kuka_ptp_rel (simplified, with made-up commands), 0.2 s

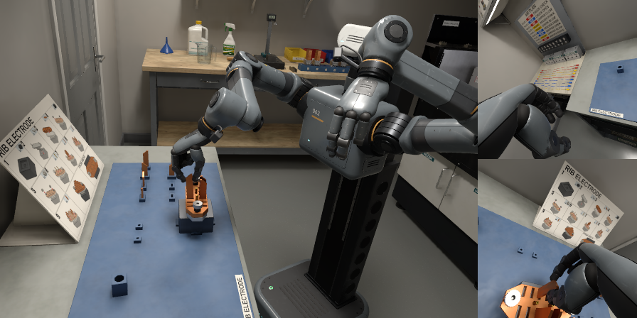R joints 112 26 -93 74 89 -92 109, 647 31 171, -9 5 -99, 73 -67 -10, 5, tips 17 31 123, 25 60 124, 6 45 63, -14 43 56. L joints 139 106 -100 120 93 -97 64, 474 355 375, -1 0 -100, -88 -47 1, 35, tips 17 -21 124, 26 -72 125, 6 -72 124, -13 -40 67. Torso joints 583. Base. Camera 991 779 650, -49 -74 -45, -85 51 9

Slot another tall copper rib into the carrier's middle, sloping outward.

R: PTP_REL {A1 -0.07, A2 0.28, A3 -0.19, A4 0.69, A5 -0.39, A6 0.19, A7 -0.65}
R: GRIP(0.0)
L: PTP_REL {A1 -0.03, A2 0.04, A3 -0.02, A4 -0.03, A5 -0.02, A6 0.04, A7 -0.06}
L: GRIP(34.8)
